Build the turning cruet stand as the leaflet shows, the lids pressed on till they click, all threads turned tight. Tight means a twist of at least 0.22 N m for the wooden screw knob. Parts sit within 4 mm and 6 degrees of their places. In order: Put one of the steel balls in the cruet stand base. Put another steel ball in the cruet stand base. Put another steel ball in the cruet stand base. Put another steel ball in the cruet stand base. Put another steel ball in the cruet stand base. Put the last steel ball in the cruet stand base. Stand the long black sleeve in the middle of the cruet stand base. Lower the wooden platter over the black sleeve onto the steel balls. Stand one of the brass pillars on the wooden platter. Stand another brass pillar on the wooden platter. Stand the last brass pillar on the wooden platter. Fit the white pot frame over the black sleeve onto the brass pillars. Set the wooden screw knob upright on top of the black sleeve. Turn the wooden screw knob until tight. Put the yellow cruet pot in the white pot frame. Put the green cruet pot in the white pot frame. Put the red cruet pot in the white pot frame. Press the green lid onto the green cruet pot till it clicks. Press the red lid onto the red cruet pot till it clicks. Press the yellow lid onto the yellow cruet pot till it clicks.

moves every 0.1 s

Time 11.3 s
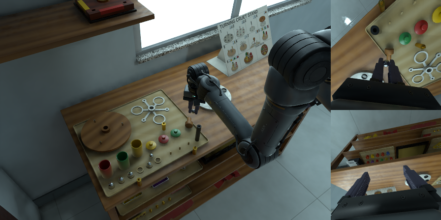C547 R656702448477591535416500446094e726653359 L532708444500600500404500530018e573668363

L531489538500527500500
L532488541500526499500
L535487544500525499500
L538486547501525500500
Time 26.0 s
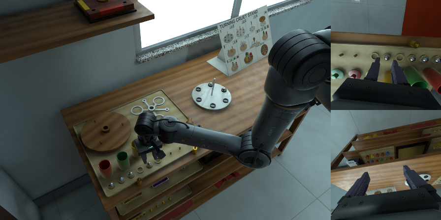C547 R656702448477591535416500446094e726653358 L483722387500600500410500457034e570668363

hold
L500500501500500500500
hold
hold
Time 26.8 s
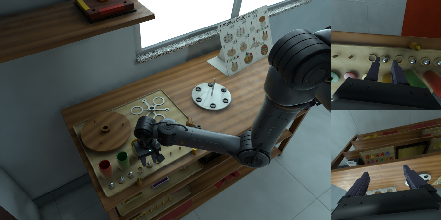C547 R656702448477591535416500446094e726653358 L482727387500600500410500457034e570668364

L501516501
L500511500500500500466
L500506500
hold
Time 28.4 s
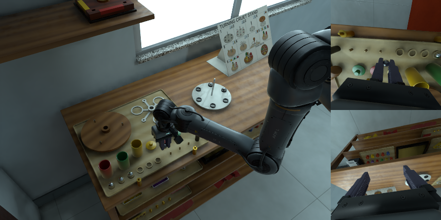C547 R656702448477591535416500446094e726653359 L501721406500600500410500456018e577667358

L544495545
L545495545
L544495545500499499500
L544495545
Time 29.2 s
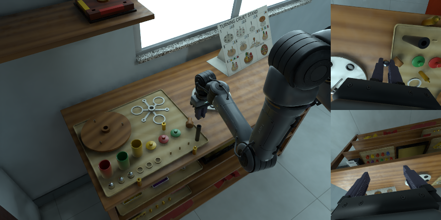C547 R656702448477591535416500446094e726653359 L542719446500600500411500455018e570668359

L544502545500499500500
L545502545
L544502545
L544502545501499499500
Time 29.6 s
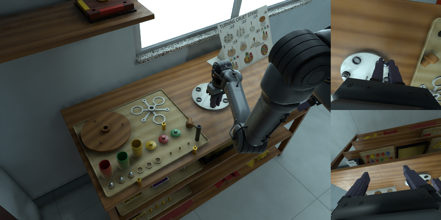C547 R656702448477591535416500446094e726653359 L561720466500600499411499454018e569667374

L542502542
L537502537
L527501527
L517500516
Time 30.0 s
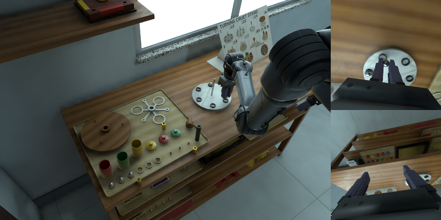C547 R656702448477591535416500446094e726653359 L576721480500600500412500453018e573663390

L507501507
L502500502
hold
hold
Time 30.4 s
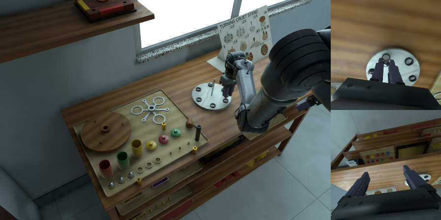C547 R656702448477591535416500446094e726653359 L577721482500600500411500453018e574663392

L500505499
L500509499
L500512499500500501500
L499513500
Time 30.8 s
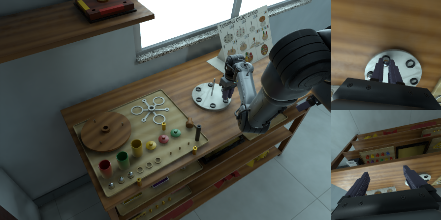C547 R656702448477591535416500446094e726653358 L577725481500600500411500453018e575663392

L499512500
L500508501500500500513
L500504500
L500501500
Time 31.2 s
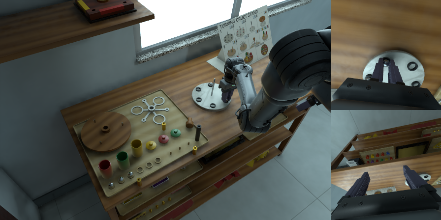C547 R656702448477591535416500446094e726653359 L577728481500600500412499453024e576663392

hold
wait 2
L500499500
L500493500
L499485499500499500500
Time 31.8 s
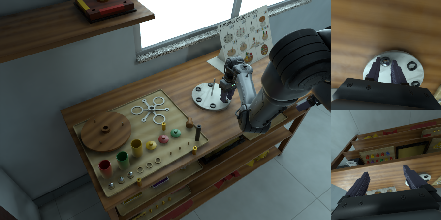C547 R656702448477591535416500446094e726653358 L577727481499600500411499453031e575663392

L493480494500495500500
L484479486500490500500
L472482474500483500500
L463486465500476500500
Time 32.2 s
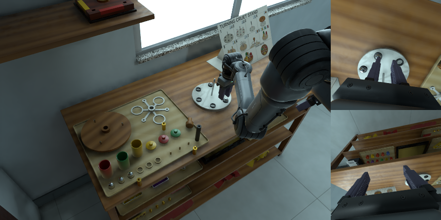C547 R656702448477591535416500446094e726653358 L570718475499600500420500440031e570665385

L459488461500474500500
L459487461500473500500e477503470
L458487462499473500500e476501471
L458488462499473500503e480500471
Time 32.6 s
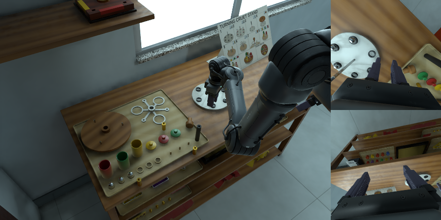C547 R656702448477591535416500446094e726653358 L552712457500600500451500413031e561667371

L458489461500473500500e482499470
L458489461500473500504
L458490461499473500500
L458491462499473500500
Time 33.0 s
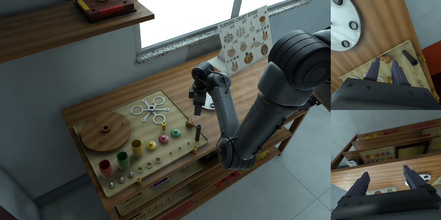C547 R656702448477591535416500446094e726654358 L533707440500600500491500400035e554666358

L459494462499473500500
L459497461500473500500
L459498461500473500500
L459500461499474500500
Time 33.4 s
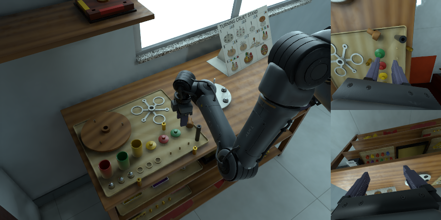C547 R656702448477591535416500446094e726654358 L515705422501600501533500406035e553664349

L458501462499474501500
L458500462499473501500
L458501461499473500500
L458502461500473500500e492497498
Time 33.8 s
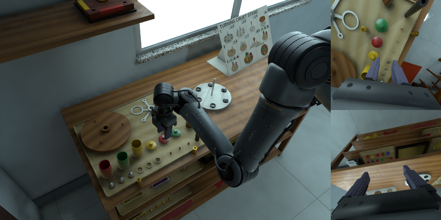C547 R656702448477591535416500446094e726654358 L496705405500600500568500427035e552663346

L458503462500473501500e493498503
L458504462499474501500e496501509
L459506461499473500500
L460507462500474500500
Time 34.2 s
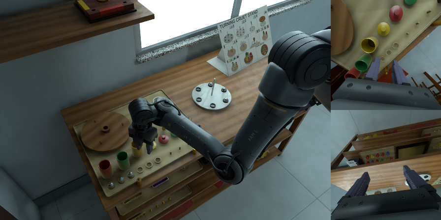C547 R656702448477591535416500446094e726654358 L477707387501600500592499462035e549663349

L463508467500477501500
L470513474499482501500
L483523485499489500500
L494531495
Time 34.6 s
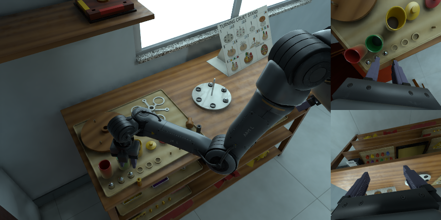C547 R656702448477591535416500446094e726654358 L464714375501600500599499489035e544663358

L500529500
L500520502
L499510501
L499503501500500501500
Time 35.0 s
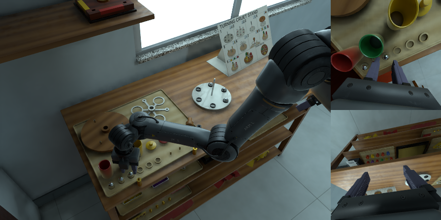C547 R656702448477591535416500446094e726654358 L464723375501600500599499489035e545663367

hold
hold
L501504501
L501508501
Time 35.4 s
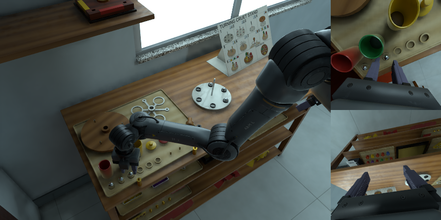C547 R656702448477591535416500446094e726654358 L464724375500600500599500490035e546663368

L501514502
L500518502
L500516501
L500511500499500500465
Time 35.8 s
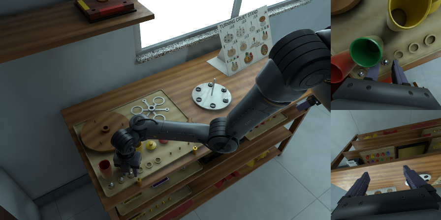C547 R656702448477591535416500446094e726654358 L465731376500600500599500490035e547663375

L500505500
hold
hold
hold
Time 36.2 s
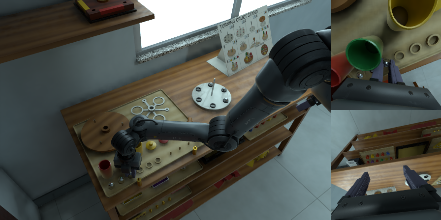C547 R656702448477591535416500446094e726654358 L465732376500600499599500489018e547663376

hold
L500499500
L500493500
L500484500
L499472499
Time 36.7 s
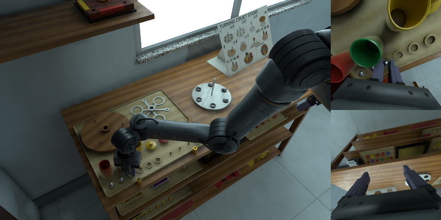C547 R656702448477591535416500446094e726654358 L465728376500600499599500490018e547663373

L499462499
L501460502501501500500
L504465507501503500500
L512478519500508499500e502499479
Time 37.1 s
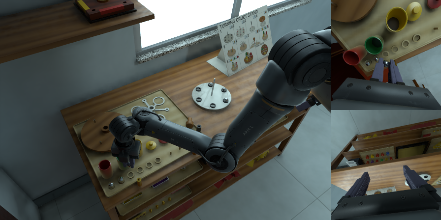C547 R656702448477591535416500446094e726654358 L465712377499600500599501487018e543662356

L520491531500514499500
L528499543500519500500
L532501550500522500500
L532502552501523499500
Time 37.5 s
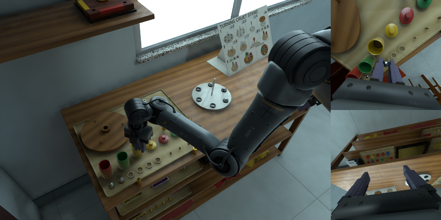C547 R656702448477591535416500446094e726654358 L477710395499600499592500461018e548664354

L532504552501523499500
L533505553500523500500
L533505553500523500500
L532505552501523500500
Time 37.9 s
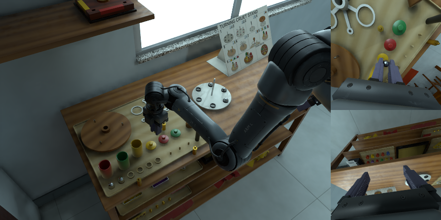C547 R656702448477591535416500446094e726654359 L491712418500600499572499431018e551665361

L532506552501523500500
L533506552501523500500
L533505552500523499500
L532505552500523499500
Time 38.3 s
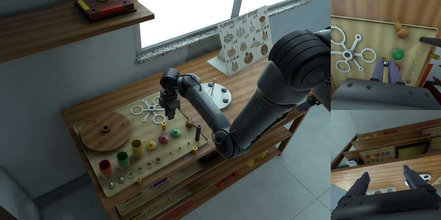C547 R656702448477591535416500446094e726654359 L506715442500600499543499410018e554665372

L532505553501523500500
L533505553501523500500
L533505552500523500500
L532505552501523500500
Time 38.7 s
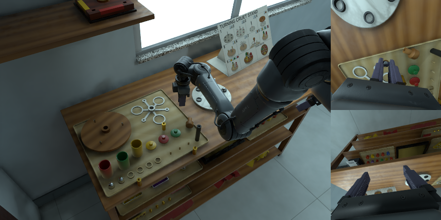C547 R656702448477591535416500446094e726654359 L520717466500600499508499400018e558663388

L532505552501523500500
L533506552500523500500
L532505551501523500500
L529504547501521499500
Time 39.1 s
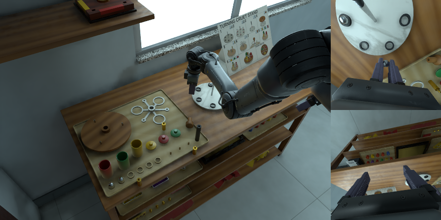C547 R656702448477591535416500446094e726654359 L535720489500600500472499404018e563656406

L525504540500517499500
L517503528501512500500
L510501516501507500500
L505501506500503500500
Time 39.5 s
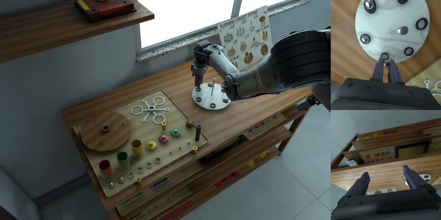C547 R656702448477591535416500446094e726654359 L543721502500600500454500411018e565648418

L501500502500501500500
hold
hold
L500505499
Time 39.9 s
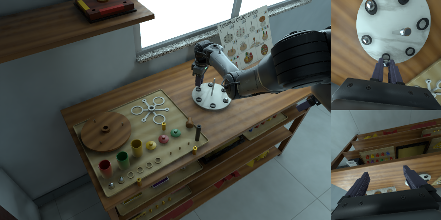C547 R656702448477591535416500446094e726654358 L543721503500600500453500412018e566647418

L501509499
L501512499
L500514500
L500512500
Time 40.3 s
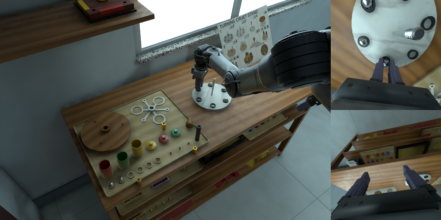C547 R656702448477591535416500446094e726654358 L543727503500600500453500412018e566646420

L500508500501500500513
L500504500
hold
hold
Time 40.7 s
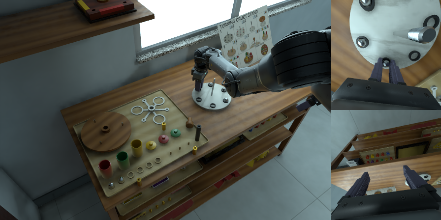C547 R656702448477591535416500446094e726654358 L543729503500600501453501412029e566646420

hold
hold
L500499499
L500493500
L499486499
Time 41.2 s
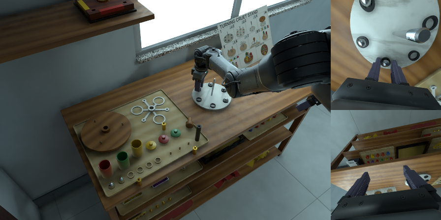C547 R656702448477591535416500446094e726654358 L544727502500600500453501412031e566647419

L494481492500498500500
L487479482499496500500
L479482468499493500500
L471485457500489500500
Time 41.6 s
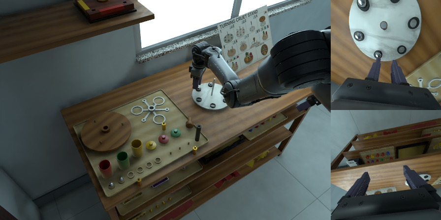C547 R656702448477591535416500446094e726654358 L538718495500600500459500409031e564654410

L467487449500487500500
L465487447500487500500
L464487447499487500500
L464488447499487500504
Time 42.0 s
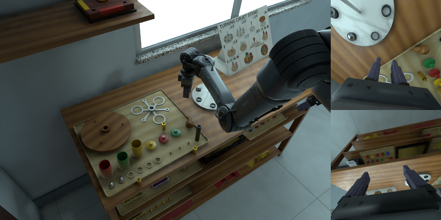C547 R656702448477591535416500446094e726654358 L523712472500600501477501403031e558662390

L464490447499487500500
L464491446499487500500
L465492447500486500500
L465494447500486500500
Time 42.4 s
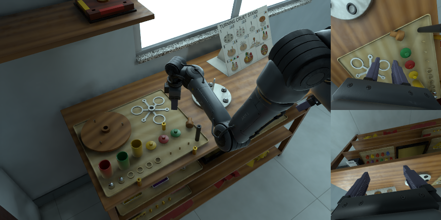C547 R656702448477591535416500446094e726654358 L508708448500600501498501400035e554665374

L464495447499487500500
L464496447499487500500
L464498447500487500500
L465499446500487500500
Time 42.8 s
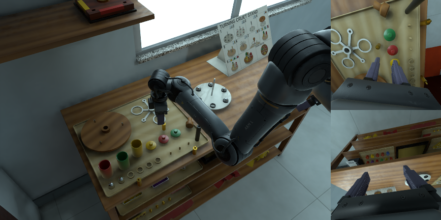C547 R656702448477591535416500446094e726654358 L492706424500600501518501402035e553666364

L465500446499487500500
L464501447499487500500
L464503447499487500500
L465505447499487500500
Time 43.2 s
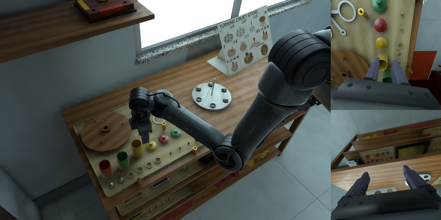C547 R656702448477591535416500446094e726654358 L476707399501600500538500407035e552665359

L465506447499487501500
L465507448500487501500
L468509453500488500500
L473512461499490500500
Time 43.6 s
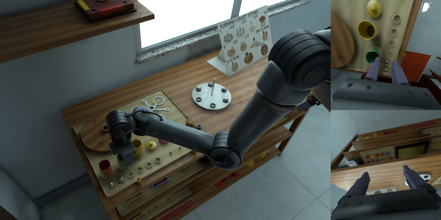C547 R656702448477591535416500446094e726654358 L461710376501600501555500417035e546663361

L482521474499494501500
L491529487499497501500
L497527497
L499520501500500500500
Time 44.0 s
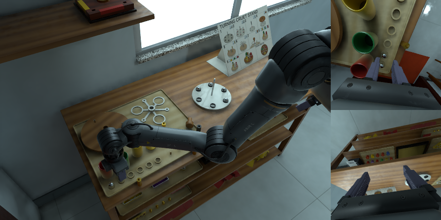C547 R656702448477591535416500446094e726654358 L456720369500600500561500421035e543662365

L500510501
hold
hold
hold
